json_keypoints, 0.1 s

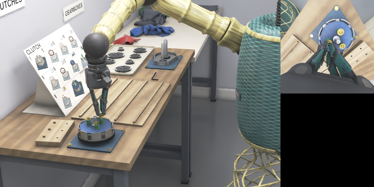R 739 131 106, 1 0 -100, 99 15 1, 8. Base. Camera 714 1639 793, -7 -92 -39, -100 9 -3
{"arm": {"points": [738.1, 131.4, 226.1, 725.3, 129.3, 106.0, 752.7, 133.3, 106.2]}, "base": [0.0, 0.0, 0.000]}

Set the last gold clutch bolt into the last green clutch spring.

{"arm": {"points": [737.8, 132.0, 221.6, 728.8, 130.4, 101.5, 748.6, 133.4, 101.7]}}
